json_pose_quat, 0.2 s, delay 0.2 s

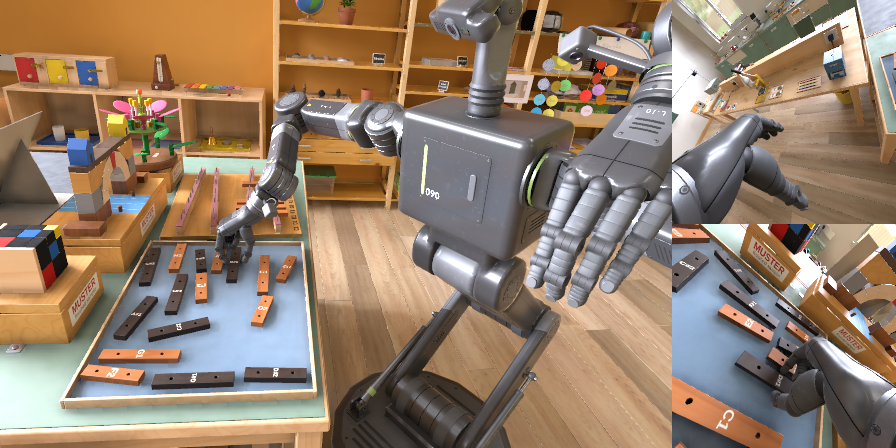R 372 -383 29, 0 0 -100, 84 -55 0, 17, tips 15 24 124, 15 69 125, 7 43 74, -10 40 66, -22 39 60. L 415 341 403, 0 0 -100, -100 0 0, 96, tips 15 12 123, 21 -106 124, 4 -106 125, -13 -107 122, -28 -104 102. Base. Camera 805 450 586, -60 -67 -44, -76 65 7
{"right": {"position": [0.372, -0.383, 0.029], "rotation": [0.001, 0.880, 0.476, -0.003], "gripper": 0.017, "thumb": [0.015, 0.024, 0.124], "index": [0.015, 0.069, 0.125], "middle": [0.007, 0.043, 0.074], "ring": [-0.010, 0.040, 0.066], "little": [-0.022, 0.039, 0.060]}, "left": {"position": [0.415, 0.341, 0.403], "rotation": [0.001, 0.708, -0.707, 0.000], "gripper": 0.096, "thumb": [0.015, 0.012, 0.123], "index": [0.021, -0.106, 0.124], "middle": [0.004, -0.106, 0.125], "ring": [-0.013, -0.107, 0.122], "little": [-0.028, -0.104, 0.102]}, "base": [0.000, 0.000, 0.000]}

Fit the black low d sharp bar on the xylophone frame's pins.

{"right": {"position": [0.372, -0.382, 0.022], "gripper": 0.016, "thumb": [0.015, 0.026, 0.124], "little": [-0.021, 0.039, 0.060]}, "left": {"position": [0.415, 0.342, 0.403]}}
